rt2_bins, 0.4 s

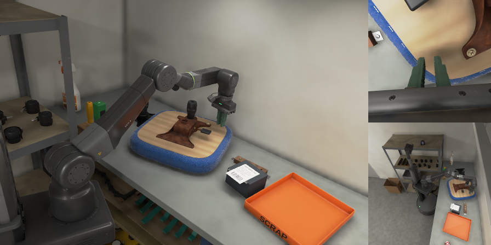R 770 169 1056, 0 0 -100, -22 97 0, 14. Base. Camera -21 -822 1711, 45 76 -47, 88 -46 9

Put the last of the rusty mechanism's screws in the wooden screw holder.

0 118 181 128 129 127 144 221 128 128 128
